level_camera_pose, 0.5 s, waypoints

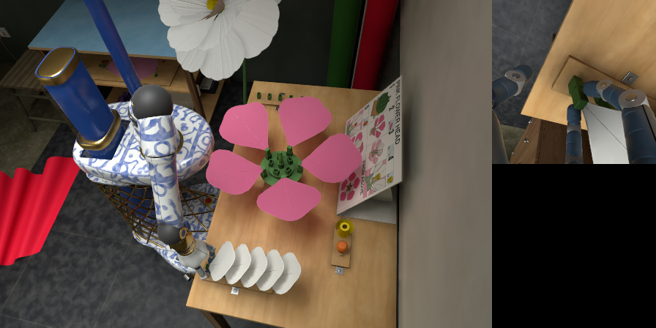R -248 1114 389, 15 99 -4, 96 -16 -22, 52, tips 0 -60 146, 18 11 147, -18 10 147. Base. Camera 1933, -9 82 56, 99 11 0
R438779347515599496596484478052t500500500i500500500m500500500 B500500500

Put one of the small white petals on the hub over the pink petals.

R438778347515599496596484479044i495497500m505497500 B501500500
